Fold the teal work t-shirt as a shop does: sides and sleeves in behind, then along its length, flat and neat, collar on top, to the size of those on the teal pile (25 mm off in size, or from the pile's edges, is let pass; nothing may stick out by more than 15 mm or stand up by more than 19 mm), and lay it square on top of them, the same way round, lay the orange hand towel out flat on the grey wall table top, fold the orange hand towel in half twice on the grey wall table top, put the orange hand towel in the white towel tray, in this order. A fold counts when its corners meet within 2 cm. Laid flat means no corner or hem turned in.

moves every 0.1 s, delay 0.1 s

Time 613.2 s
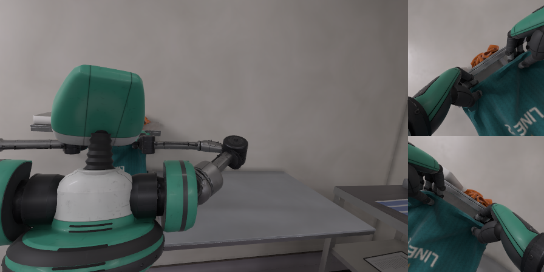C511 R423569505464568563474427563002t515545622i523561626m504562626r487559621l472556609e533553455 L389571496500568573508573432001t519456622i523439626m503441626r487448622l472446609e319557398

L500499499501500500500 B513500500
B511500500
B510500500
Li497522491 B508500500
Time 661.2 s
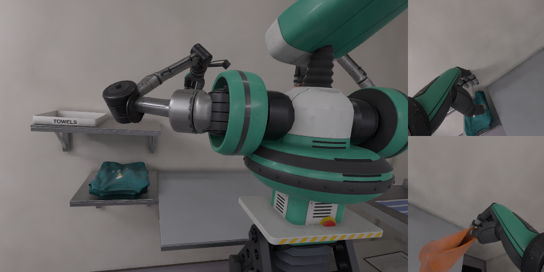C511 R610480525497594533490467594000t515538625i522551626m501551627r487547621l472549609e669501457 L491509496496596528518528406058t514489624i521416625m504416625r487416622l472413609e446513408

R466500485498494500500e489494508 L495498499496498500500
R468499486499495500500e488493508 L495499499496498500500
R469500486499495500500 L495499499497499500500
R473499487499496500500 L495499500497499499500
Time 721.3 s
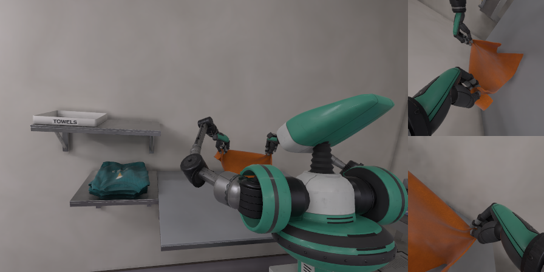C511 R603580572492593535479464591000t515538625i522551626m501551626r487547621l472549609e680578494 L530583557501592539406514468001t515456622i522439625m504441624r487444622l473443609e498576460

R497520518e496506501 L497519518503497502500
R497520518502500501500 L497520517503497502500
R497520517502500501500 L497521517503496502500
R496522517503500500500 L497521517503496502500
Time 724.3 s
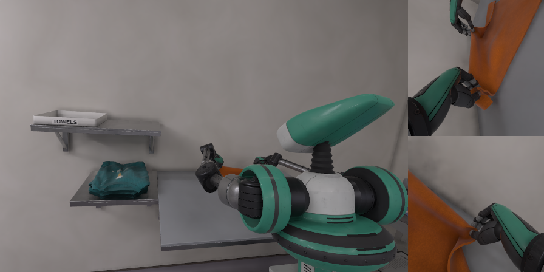C511 R596616600490589545480454586010t515535624i520559625m504559625r487558622l472560609e666592496 L524618584480584550414509450001t514456622i522440625m504441624r487444622l473443609e513586468

R504498500t500492500i500508501m500508501r500509500l500509500
R508490500498499500500t500496500i500504501m500505500r500506500l500505500
R513479499496497500500t500492500i500508501m500509500r500509500l500509500
R514474496494495499500t500496500i500503500m500503500r500504500l500504500
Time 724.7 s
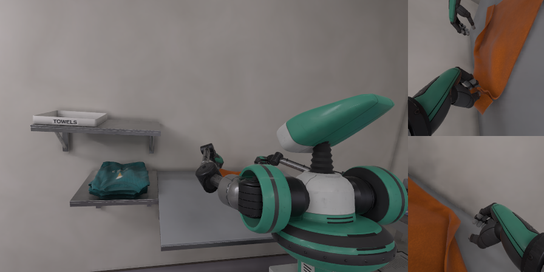C511 R599614600490589544479455587025t515527624i521567625m504567625r487567622l472569609e667591496 L524618584480584550414509450001t514456622i522440625m504441624r487444622l473443609e513586468

R508482490493493498500t500492500i500507500m500508500r500508500l500508500
R500491483492492498500t500497500i500502500m500502500r500502500l500503500
R493496475491490497500t500493500i500507500m500507500r500507500l500507500
R488496468490488497500t500497500i500503500m500503500r500503500l500503500
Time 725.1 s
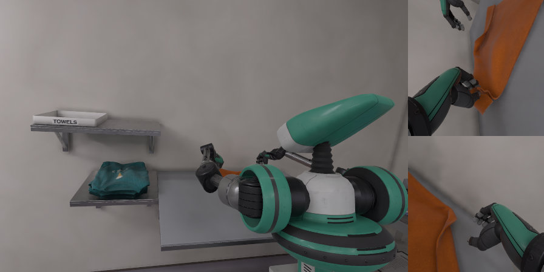C511 R601608595488593534470464588038t515521624i521573625m504573625r487574622l472576609e671587496 L524618584480584550414509450001t514456622i522440625m504441624r487444622l473443609e513586468

R485497464490487496500t500492500i500508500m500508500r500508500l500507500e508493498
R483498463491487496500t500497500i500503500m500503500r500503500l500502500e506493499
R482499464492488496500t500492500i500507500m500507500r500507500l500507500
R481501465492489496500t500497500i500503500m500502500r500502500l500503500
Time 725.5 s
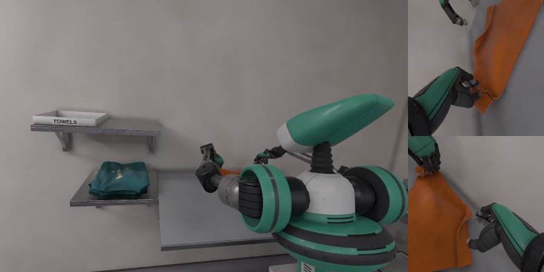C511 R595607580489597520452477585051t515514624i521580625m504580625r487580622l472582609e675584496 L524618584480584550414509450001t514456622i522440625m504441624r487444622l473443609e513586468

R480504467492489496500t500492500i500508500m500507500r500507500l500507499
R478508467493489497500t500497500i500503500m500503500r500503500l500502500
R476512467494490497500t500494500i500506500m500507500r500507500l501503500
R475515468495491497500i500503500m500503500r500503500l501500500
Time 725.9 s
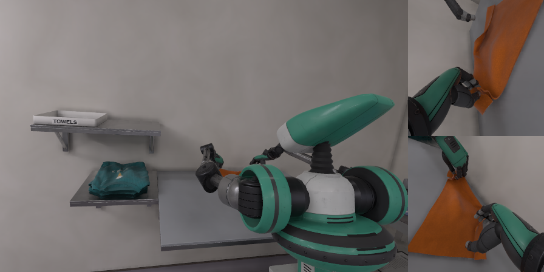C511 R587610566492599510439488578063t515508624i521586625m504586625r487586622l472589609e674584496 L524618584480584550414509450001t514456622i522440625m504441624r487444622l473443609e513586468

R474517468495491496500t500496500i500504500m500504500r500504500l501503499
R476517471496491497500l500503499
R479515475497493497500e491502502
R484511481498495498500
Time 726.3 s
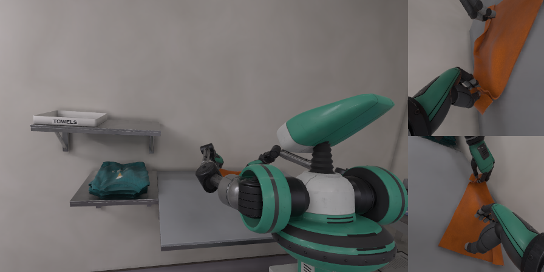C511 R578616554496600503430495571071t515504625i521590626m504590625r487591622l473592608e670587496 L524618584480584550414509450001t514456622i522440625m504441624r487444622l473443609e513586468

R489507488499497499500
R494505493499498500500
L500500500
hold
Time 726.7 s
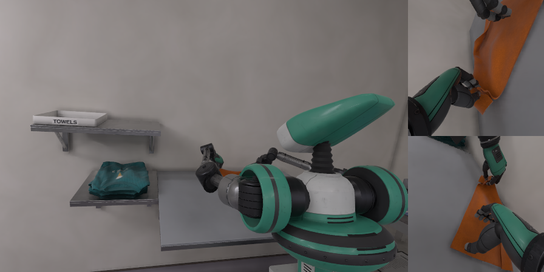C511 R574620549498600501427498568072t515504625i521590626m504590625r487591622l473592608e668588497 L524618584480584550414509450001t514456622i522440625m504441624r487444622l473443609e513586468

R500499500
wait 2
R499504499500499499500
R498510499
R497517499500498499500
R497520500500497500500
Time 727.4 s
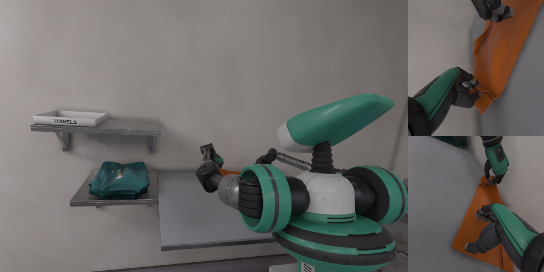C511 R573621549499600501426498567072t515504625i521590626m504590625r487591622l473592608e668588497 L524618584480584550414509450001t514456622i522440625m504441624r487444622l473443609e513586468

R498519500500497500500
R498514499500498500500
R498508499
hold
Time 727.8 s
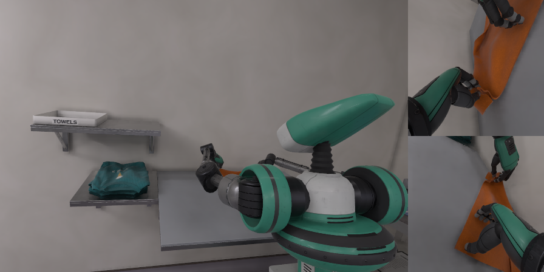C511 R573629549499600501424499565072t515504625i521590626m504590625r487591622l473592608e667591496 L524618584480584550414509450001t514456622i522440625m504441624r487444622l473443609e513586468

hold
hold
R501500499
R501501499
R500503500
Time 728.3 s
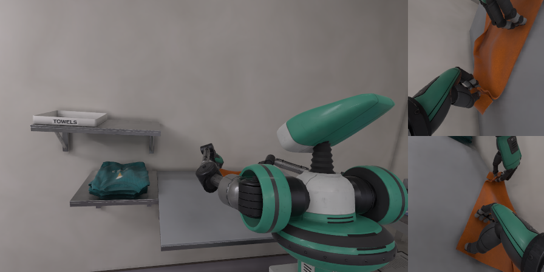C511 R572630549499600501424499564072t515504625i521590626m504590625r487591622l473592608e667592496 L524618584480584550414509450001t514456622i522440625m504441624r487444622l473443609e513586468

R500504500
R500504500
R500504499t501500500
R500504500
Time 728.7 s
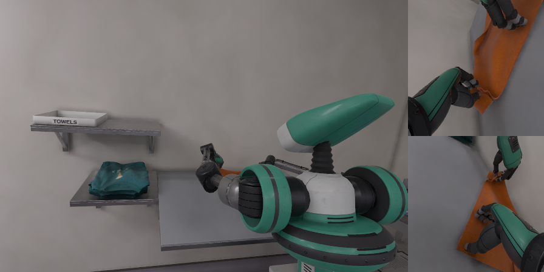C511 R572630549499600501424498564072t514503624i521590625m504590625r487591622l473592608e667592496 L524618584480584550414509450001t514456622i522440625m504441624r487444622l473443609e513586468

R500504500499500499500
hold
R500505499
hold
Ri501500500
hold
hold
Rm501501501
hold
hold
Rt502501500
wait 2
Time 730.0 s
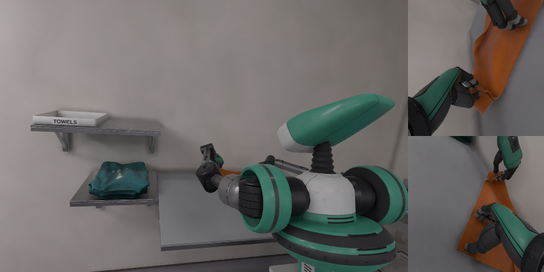C511 R572630549499600502424498565072t515503624i521590625m504590625r487591622l473592608e667592496 L525618584480584550414509450001t514456622i522440625m504441624r487444622l473443609e513586468

R500504499t500502500i500499500m500499500r500495500l500496501
Rt500509500i500495500m500497500r500494500l500494501
Rt500517500i499491500m500495500
Rt501519499i499490500m500494500r500496500l500497500
R501505500t501522497i500487499m500491499r500495500l500496500
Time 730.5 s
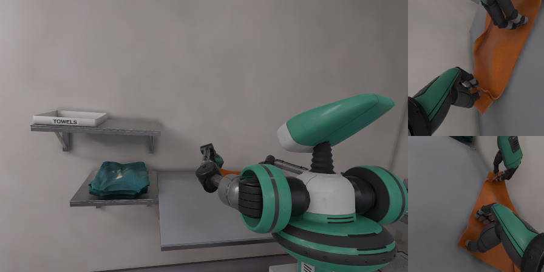C511 R572630549499600501424498564058t515513624i521585625m504587625r487585622l473586609e667592496 L524618584480584550414509450001t514456622i522440625m504441624r487444622l473443609e513586468

Rt501513498m500491499r500492500l500493500
Rt500506499i500492499m500492499r500491500l500491500
R501504499t500499501i500495500m500494501r500491500l500492500
Rt499497501r500495500
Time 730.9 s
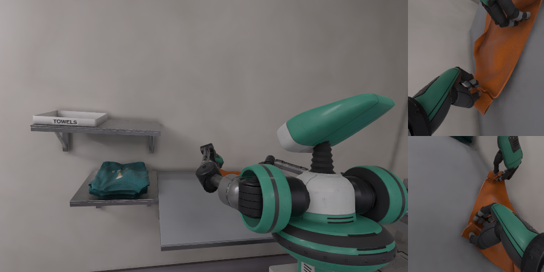C511 R572631549499600501424498564033t516529622i521575624m504577624r487576622l473578609e667592496 L524618584480584550414509450001t514456622i522440625m504441624r487444622l473443609e513586468

Rt499493501i500500501m500500501r501500500l500501500
Rt499489502i500503501m500502501r500505500l500505500
Rt500489501i500504500m500503500r500506500l500506500
R501505500t500490501i500505501
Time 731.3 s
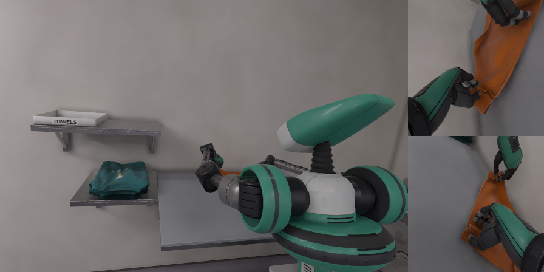C511 R572630549499600501424498564039t515522624i521575625m504576625r488576622l473578609e667592496 L524617584480584550414509450001t514456622i522440625m504441624r487444622l473443609e513586468

R501505500t500492500i500505500m500503500
Rt500494500m500503501
Rt500495500
Rt500501500i500501500r500495500l500496500
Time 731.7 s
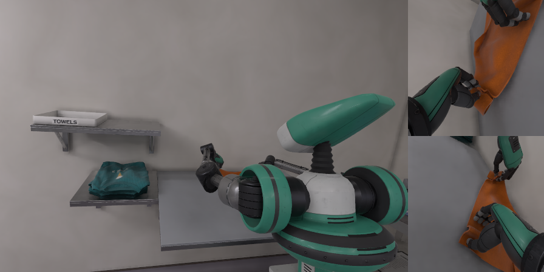C511 R572631549499600501424499564049t515514624i521578625m504578625r487579622l473581609e667592496 L524618584480584550414509450001t514456622i522440625m504441624r487444622l473443609e513586468

Rt501510499i500496500m500499500l500495500
Rt501520497i500491499m500496499
Rt502528494i500486498m500494499
Rt503528492i500484497m500491499r500497500l500497500
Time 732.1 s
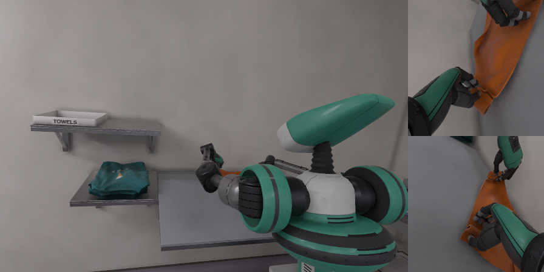C511 R572631549499600501424498564034t515526623i521574625m504576624r487574622l473576609e667592496 L524618584480584550414509450001t514456622i522440625m504441624r487444622l473443609e513586468

Rt502518495i500487498m500492499r500495500l500495500
R501504499t501510497i500490498m500492499r500493500l500493500
R501504499t500502500i500494499m500494500r500494500l500493500
R501505499t499498502i500496500m500497501r500494500l500494500
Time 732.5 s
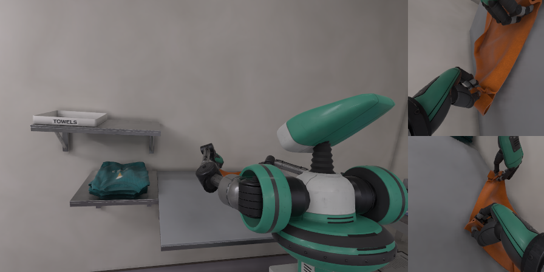C511 R572631549499600501424499564006t517544618i521563623m504567623r487568622l473570609e667593496 L524618584480584550414509450001t514456622i522440625m504441624r487444622l473443609e513586468

Rt499494503i500498501
Rm500499501r500496500l500497500
Rt499495502r500497500l500497500
Rt500502500i500496499m500497500r500497500
Rt501506499i500495499m500496500l500498500
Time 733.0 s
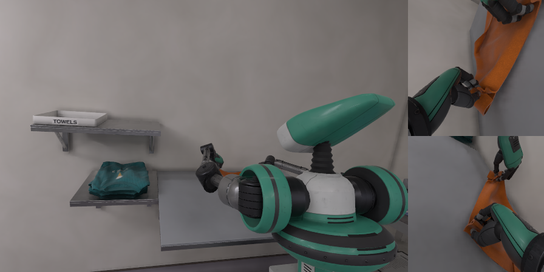C511 R572631549499600501424498564011t516538622i521562624m504565624r487562622l472564609e667593496 L524618584480584550414509450001t514456622i522440625m504441624r487444622l473443609e513586468

Rt502515495i500491498m500494499
Rt502520491i499488496m500493498r500499500l500499500
Rt503522489i499486495m500492497r500498500l500498500
Rt503521490i499485495l500498500
R502505500m500493498r500498500l500498500
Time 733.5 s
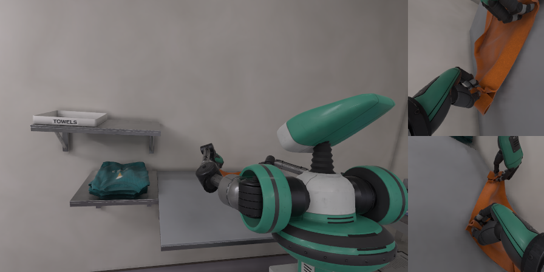C511 R572631549499600501423498564003t515543621i520560624m504562624r487559622l472561609e667593496 L524618584480584550414509450001t514456622i522440625m504441624r487444622l473443609e513586468

Rm501492498l500498500
Rt504521489i500484494r500498500l500498500
Rm501491497r500498500l500498500
hold
R501505499t503522489
Ri498484494
Rr500499500
Ri498483494
Rl500499500
hold
Rm500491497
R502503500t504523488
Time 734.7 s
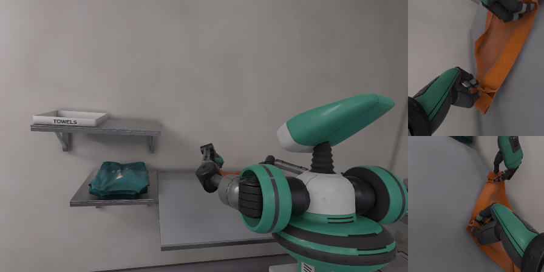C511 R572631549499600501423498564002t515543621i520559625m505560624r487556622l472557609e667593496 L524617584480584550414509450001t514456622i522440625m504441624r487444622l473443609e513586468

R502500500 L500499501
R502494501500499500500i500482493r500499499 L500497500
R502487501500498500500 L501494499500501500500
R502478501500497501500t504524488m500491497l500499500 L500491498500502500500
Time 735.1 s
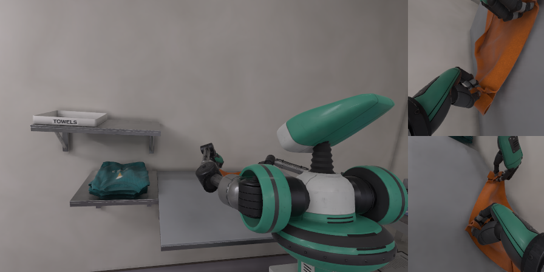C511 R572629549499600501423498564002t515543621i520559625m505560625r487555622l472557609e667592496 L524617584480584550414509450001t514456622i522440625m504441624r487444622l473443609e513586468

R503473501501496501500r500499500 L500488497499503500500
R505471502502495501500 L500485495499503500500
R506470503502495500500 L501482494499503499500
R508469504503494500500m500491496 L499480492498504499500
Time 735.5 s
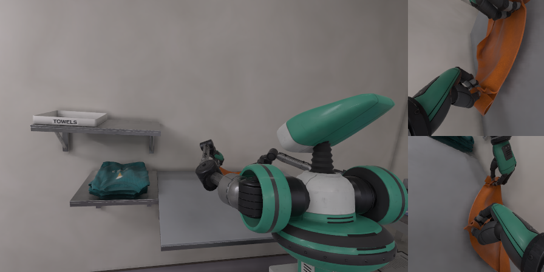C511 R574619550498600503419497559002t515543621i520559625m504560625r487555622l472556609e668589497 L525612583482585550412508454001t514456622i522440625m504441624r487444622l473443609e513583468

R510470504503493500500r500499500 L498477490498504499500e492489498
R512470505504492500500 L498475489498504499500e491488497
R511470505504492500500 L500475489499503498500
R511470506505492500500 L500474490499503498500
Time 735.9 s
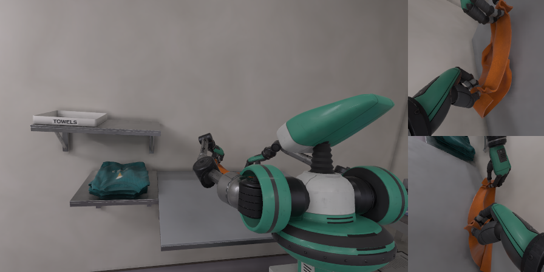C511 R578607552497600508414494550002t515543621i520560625m504559625r487554622l472556609e670585497 L525603579486586549409509459001t514456622i522440625m504441624r487444622l473443609e510580467

R511471506505492500500i500481493e505487500 L500475490499504499500
R511471507505492500500 L501475491499504499500
R510471508505491500500t503524488 L502475491500503499500
R509472509505491500500m501491496l500499500 L503475491500503499500
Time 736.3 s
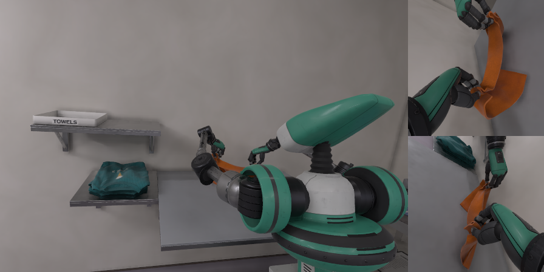C511 R582595555496599514409491540002t516543622i520559625m504559625r487554622l472556609e672580497 L525593575490587548408510463001t515456622i522440625m504441624r487445621l473443609e508576466

R509472510506491500500t503525487r500499500 L503475490500504499500
R509472511507490500500 L504475490500504499500
R510472512507490499500 L504475491500503499500
R509473513507490499500 L505474491500503499500l500501500
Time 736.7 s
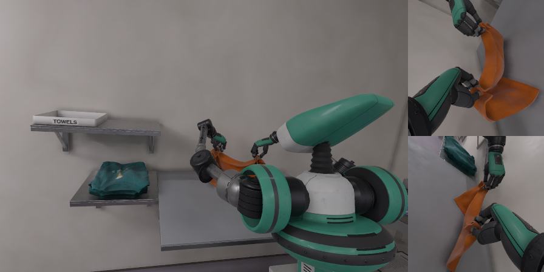C511 R586584560494597522404488526002t516543622i519560626m504559625r487553622l472555609e671576497 L527583571494587549406512468001t515456622i522440625m504441624r487445621l473443609e507573466

R508473514507490499500 L504475492500503499500
R507474515507490500500 L504475494500503500500
R507474515508490500500m500491496 L504476496500503500500m501508497
R506475515508490500500 L504476498
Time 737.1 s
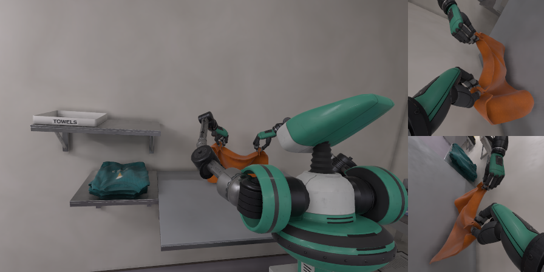C511 R589573566491595530401487511001t517543622i519560626m504559625r487553622l472555609e667571498 L528573568497587550405512472001t515456622i522440625m504441625r487445621l473444609e508568466

R505475516508491499500 L503476499501501500500
R503475517508491499500 L503477499501501500500t504475487
R502477519509491500500i500480492 L503477500502501501500
R502478520509491500500 L503478501502501501500
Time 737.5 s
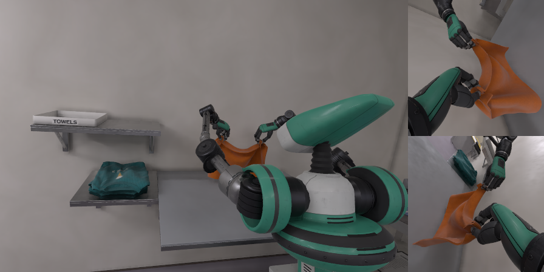C511 R590563573487591539401487496001t517544621i519560626m504559625r487553622l472555609e661565499 L530563568498586551404513474001t515456622i522440625m504441625r487445621l473444609e511561467

R502479520509492500500 L503479501502501501500i498519493
R500481518507493500500 L503483501502501501500
R500485515506494500500 L503486501502500501500
R500490510505496500500 L501490501r500501500
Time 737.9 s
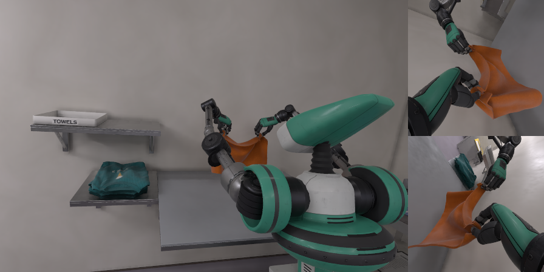C511 R590555581481587546402487483001t516544621i518560626m504558625r487553622l472555609e649555498 L531556569497585553404512476001t515456622i521440626m504441625r487445621l473444609e517554468

R501494505e472475488 L501494500
R501498502e480483491 L501497500
R500499500501500500500e490491495
hold
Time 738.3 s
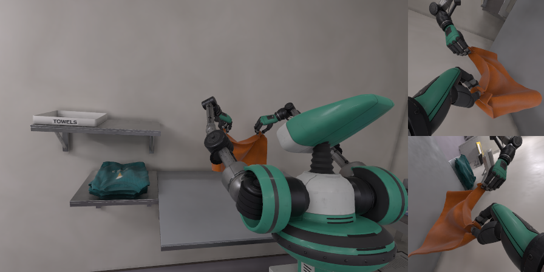C511 R590553583479585549403488480001t517544621i518560626m504558625r487553622l472555609e638545493 L531554569497584554404512475001t515456622i521440626m504441625r487446621l473444609e519552468

L500499500
R500499499e502501501
Re505504503
Re507506504
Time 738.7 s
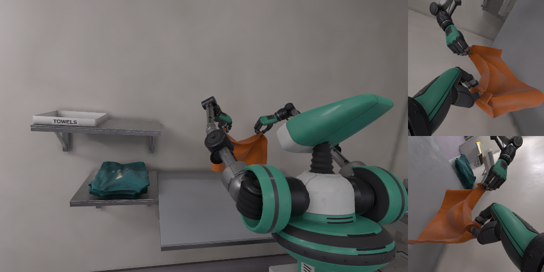C511 R590553583479585549403488480001t517544621i518560626m504558625r487553622l472555609e636544492 L531554569497584554404512475001t515456622i521440626m504441625r487446621l473444609e520551468

Re507506504
Re507506504
Re507506504
hold
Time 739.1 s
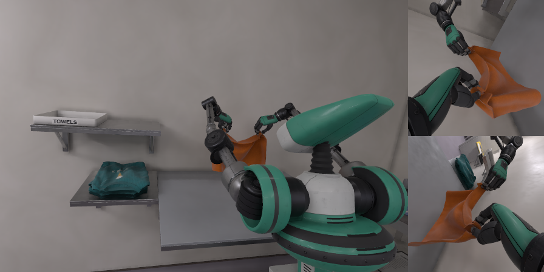C511 R590553583479585549403488480001t517544621i518560626m504558625r487553622l472555609e636544492 L531554569497584554404512475001t515456622i521440626m504441625r487446621l473444609e520551468

hold
hold
hold
hold
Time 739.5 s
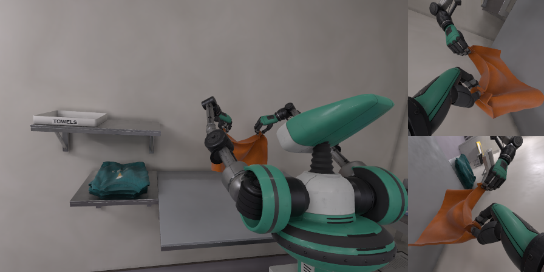C511 R590553583479585549403488480001t517544621i518560626m504558625r487553622l472555609e636543492 L531554569497584554404512475001t515456622i521440626m504441625r487446621l473444609e520551468

hold
hold
hold
hold
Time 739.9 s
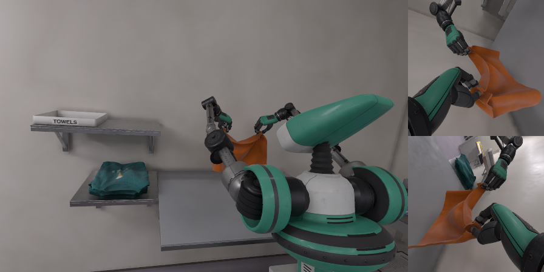C511 R590553583479585549403488480001t517544621i518560626m504558625r487553622l472555609e636543492 L531554569497584554404512475001t515456622i521440626m504441625r487446621l473444609e520551468

Lt504474486
hold
hold
hold
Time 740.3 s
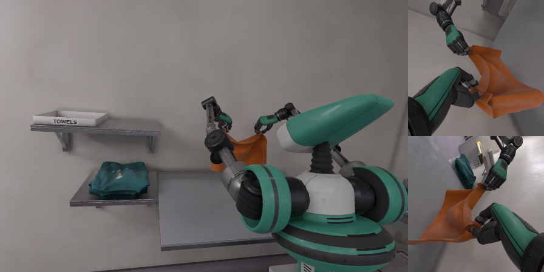C511 R590553583479585549403488480001t517544621i518560626m504558625r487553622l472555609e636543492 L531554569497584554404512475001t514456622i521440626m504441625r487446621l473444609e520551468

Lm500509496
hold
hold
hold
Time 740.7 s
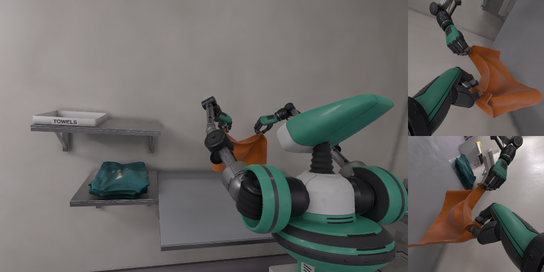C511 R590553583479585549403488480001t517544621i518560626m504558625r487553622l472555609e636543492 L531554569497584554404512475001t514456622i521440626m504441625r487446621l473444609e520551468

hold
hold
hold
hold
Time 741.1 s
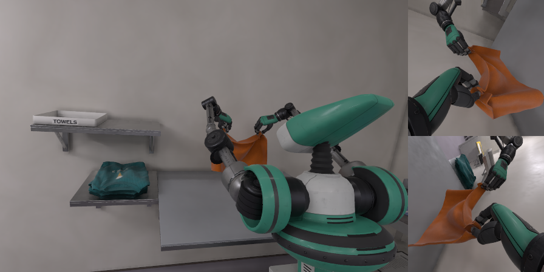C511 R590553583479585549403488480001t517544621i518560626m504558625r487553622l472555609e636543492 L531554569497584554404512475001t514456622i521440626m503441625r487446621l473444609e520551468

hold
hold
hold
hold
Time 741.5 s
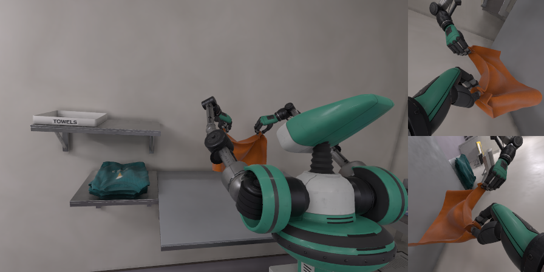C511 R590553583479585549403488480001t517544621i518560626m504558625r487553622l472555609e636543492 L531554569497584554404512475001t514456622i521440626m503441625r487446621l473444609e520551468

hold
hold
hold
hold
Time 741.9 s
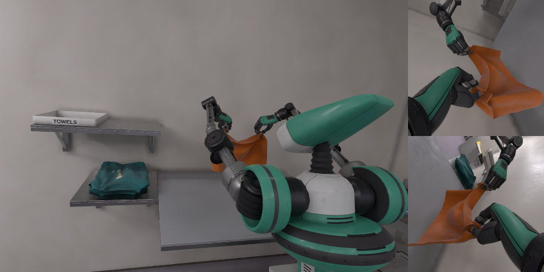C511 R590553583479585549403488480001t517544621i518560626m504558625r487553622l472555609e636543492 L531554569497584554404512475001t514456622i521440626m503441625r487446621l473444609e520551468

L499500499
R501500499499500500500e509507505 L498500498
R502501499e515512508 L496501497
R505502499498500500500e516513508 L495502497499500499500
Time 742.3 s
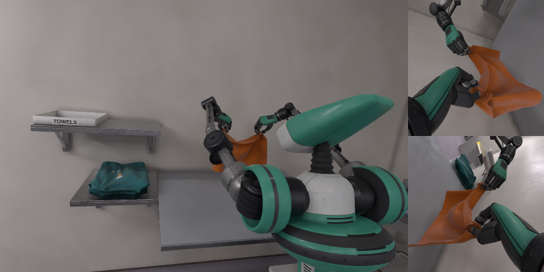C511 R590553583479585548403488480001t517544621i518560626m504558625r487553622l472555609e637544492 L531554569497584554404512475001t514456622i521440626m503441625r487446621l473444609e519552468

R505502498e511509505 L494503497498500499500
R505502498498500500500e508506504 L494502496498501499500
R504503498e506505502 L494502496498501500500
R504502498499500500500 L495501496498500500500
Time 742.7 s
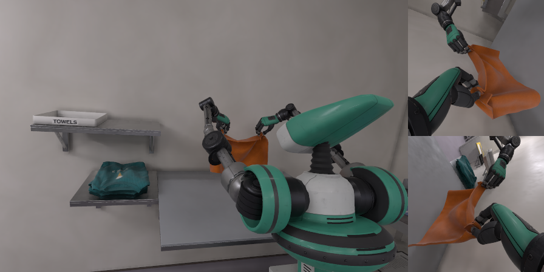C511 R592554583480586546403488481001t517544621i518560626m504558625r487553622l472555609e642548495 L528555568499586552404513476001t514456622i521440626m503441625r487446621l473444609e517553467

R503502498499500500500 L496502497
R503501499 L497501498499500499500
hold
L499500499500500500500
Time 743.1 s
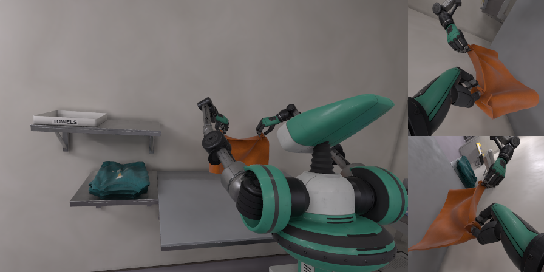C511 R593555582480587546403487481001t517544621i518560626m504558625r487553622l472555609e644550496 L527556567499586550404513475001t514456622i521440626m503441625r487446621l473444609e517552467

hold
hold
hold
hold
